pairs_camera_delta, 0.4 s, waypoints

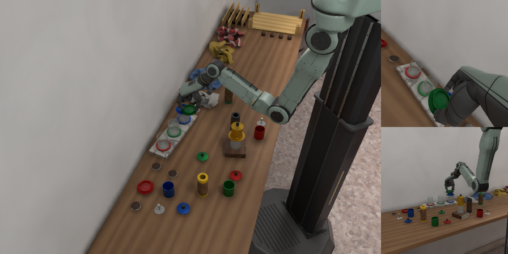R -7 -97 1769, 3 71 71, -98 -11 14, 34, tips 20 21 149, 19 93 150, 8 54 76, -13 52 68. Base. Camera 2180, -3 -71 -70

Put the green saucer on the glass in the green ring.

position x=-76 y=+33 z=-14 rotation rx=-0.1 ry=-0.4 rz=+0.4 grip=-15 thumb thumb_x=+1 thumb_y=+20 thumb_z=-3 index index_x=+3 index_y=-21 index_z=-4 middle middle_x=+0 middle_y=-1 middle_z=+0 ring ring_x=+0 ring_y=-1 ring_z=+0 | base forward=+0 left=+0 turn_left=+0.0
